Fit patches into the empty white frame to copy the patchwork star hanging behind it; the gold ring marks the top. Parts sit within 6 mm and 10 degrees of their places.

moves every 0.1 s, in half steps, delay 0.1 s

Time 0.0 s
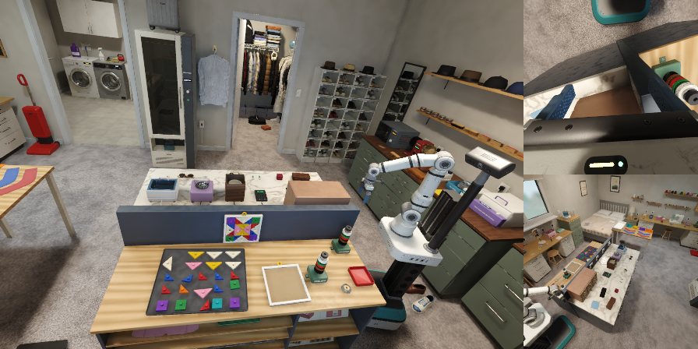C532 R708735593500600500492500400110e785634561

hold
R500494500498496505500
R497486499497490514500
R495472498494484524500
R494458496492478531500
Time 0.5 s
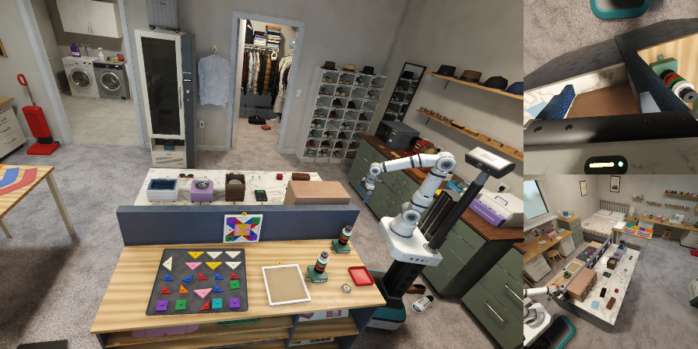C532 R708734593494600498497498400110e788634560

R490444497491474535500
R490432495492472537500
R488430496495472538500
R490438495497470537500
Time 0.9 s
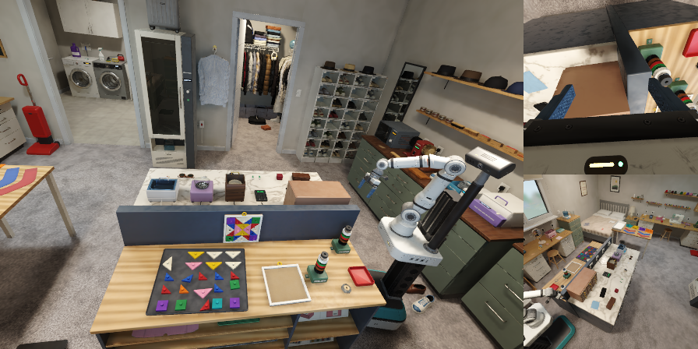C532 R706722592471595490516495401110e798635554

R492454496498472535500
R493468498498478529500
R496482499499486520500
hold
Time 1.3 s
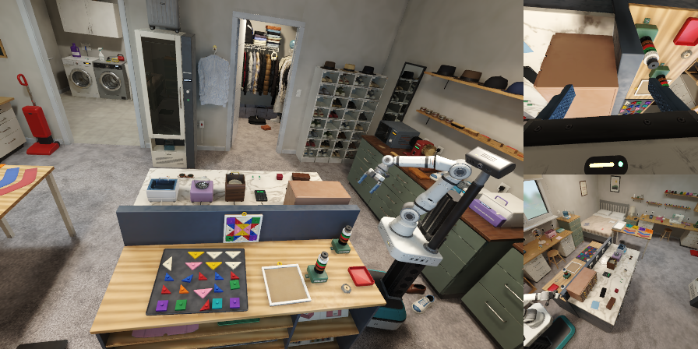C532 R705713592452586482534499406110e803637547

R500500500501498502500
R500500500
hold
B499500499
B492500495
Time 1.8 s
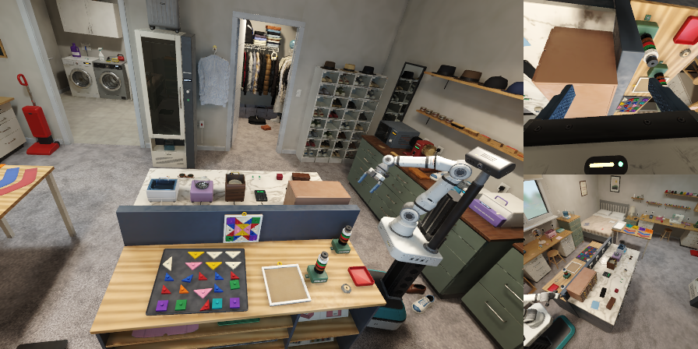C532 R705712592451585482535500406110e804637546

B480500488
B469501479
B464501472
R503500501 B464501470
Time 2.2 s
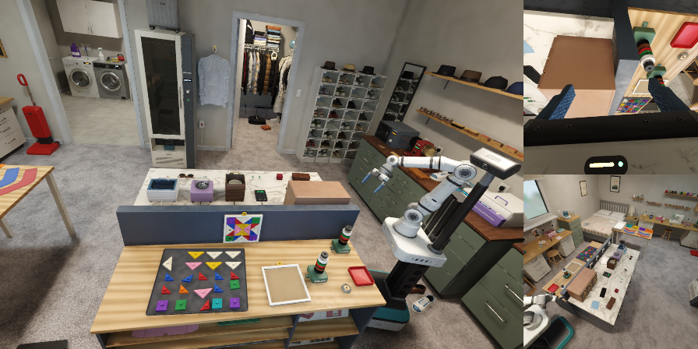C532 R714712593451585483533500406110e810637545

B471501472
B483501479
B494502490
R494502500 B499503502
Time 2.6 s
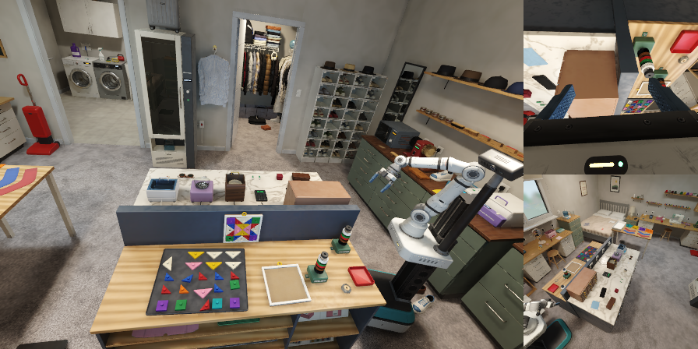C532 R727712597450585485528500404110e821637544

B500503513
B501503526
R502498499 B501503541
R497500497 B502503554
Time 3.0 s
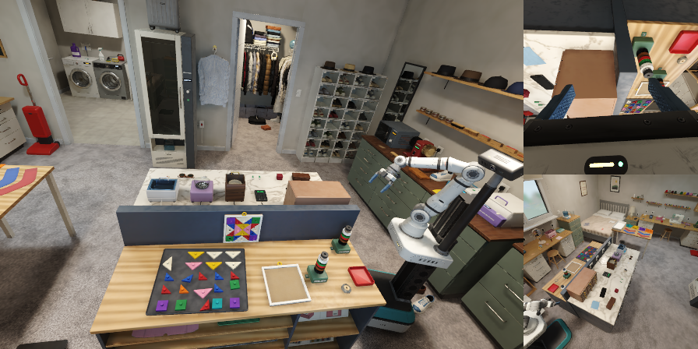C532 R725712595450585484531500405110e821637545

B502502564
B502502573
B501502582
B501502590
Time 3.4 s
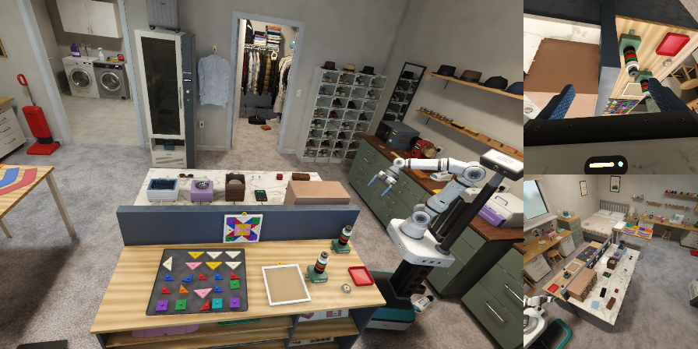C532 R720712582453585478543500410110e822637545

R502500499 B502502598
R499500496500498500500 B502502604
B501501609
B501501616
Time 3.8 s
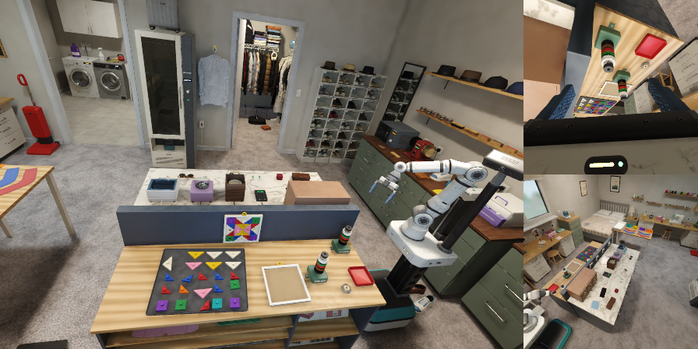C532 R717712562458585469560500420110e824637546

B503502620
B502500620
B499497618
B502501618
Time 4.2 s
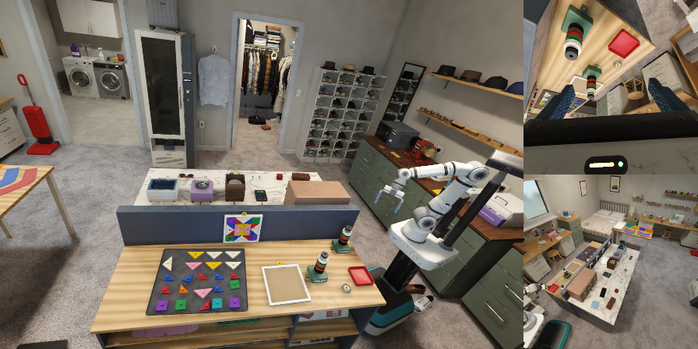C532 R718713537468585459578500438110e826637548

B504502616
B500495604
B500497603
B503501597
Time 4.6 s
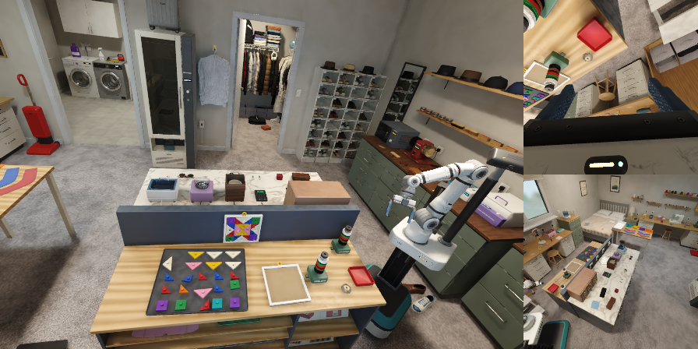C532 R727712514479585452592500460110e828637552

B500497589
B499495585
R495498517 B502499578
B501497573
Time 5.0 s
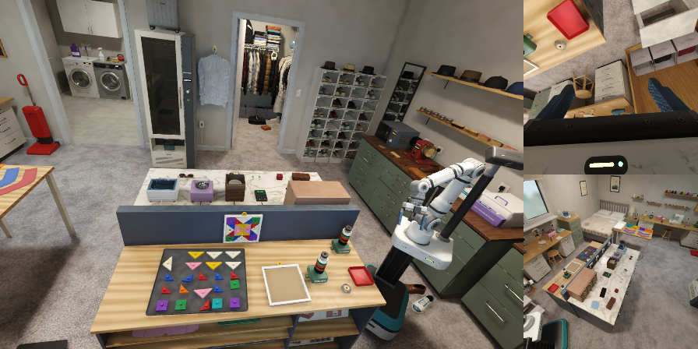C532 R738712496490585448598500480110e829637553

B499494563
B500496556
B501497547
R504502492 B500495537
